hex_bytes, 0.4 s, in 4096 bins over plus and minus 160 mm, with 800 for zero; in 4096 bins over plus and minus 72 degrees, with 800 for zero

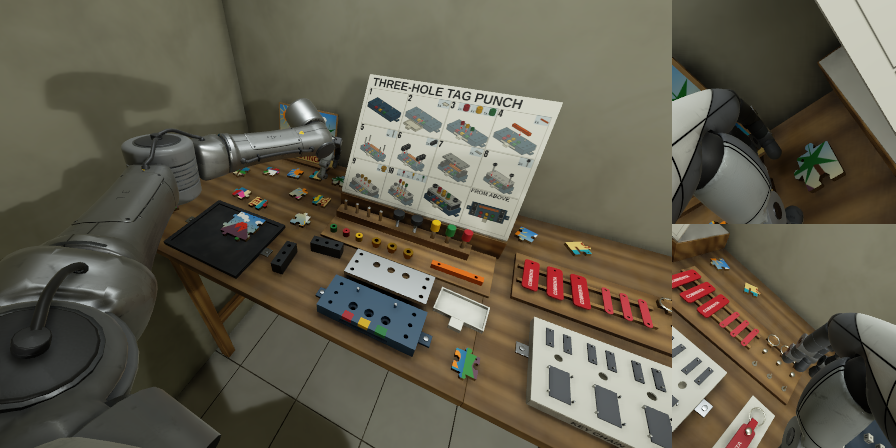R 575 334 93, 0 100 0, 34 0 94, 104, tips 9 -10 133, 25 112 135, 7 113 135, -11 113 131. L -19 499 793, 0 100 0, -40 0 -92, 31, tips 14 -18 122, 16 -83 124, 7 -47 80, -11 -43 71. Base. Head 28 42. Camera 1383, 0 67 74, 100 0 0

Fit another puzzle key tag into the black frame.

8057FD7FD8008008000008008008008008008008008008008008008008377968687FA807802B36800800800800800800800800800800800800800800800800800
